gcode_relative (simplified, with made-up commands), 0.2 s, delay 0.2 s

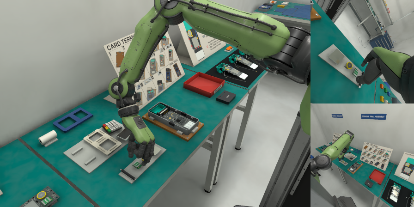R 428 -364 865, 34 8 -94, -23 97 0, 23, tips 15 20 125, 15 73 125, 6 43 74, -10 40 66. Base. Camera 713 89 1443, -51 -65 -57, -79 61 0

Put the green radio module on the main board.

G91 G1 X0.0 Y-0.1 Z-9.2 A0.0 B0.0 C0.0 S22.7
